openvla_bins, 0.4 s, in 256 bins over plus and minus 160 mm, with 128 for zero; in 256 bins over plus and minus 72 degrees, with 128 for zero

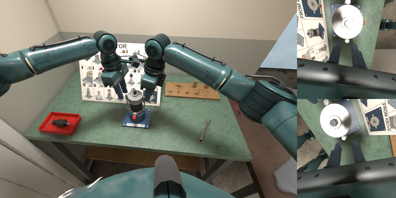R 1 -14 556, -13 66 74, 32 -68 67, 27. L -106 -24 569, 14 73 67, -32 68 -66, 26. Base. Head 6 46. Camera 1398, 0 -70 -72

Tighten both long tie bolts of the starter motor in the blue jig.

125 119 121 128 114 116 92 127 121 119 128 116 115 94 128 128 128 128 128
